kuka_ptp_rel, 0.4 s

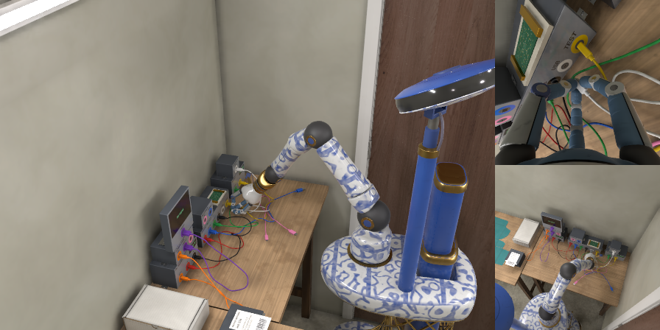R joints 23 36 -7 111 104 23 55, 610 -199 882, 67 2 -74, -74 -1 -67, 8, tips 0 -9 145, 13 5 146, -12 5 146. Torso joints 507. Base. Camera 140 1453 2189, 20 -82 -54, -98 -21 -4

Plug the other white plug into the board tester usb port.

PTP_REL {A1 0.30, A2 -0.15, A3 -0.78, A4 -0.98, A5 3.69, A6 -0.67, A7 -0.73}
GRIP(0.0)
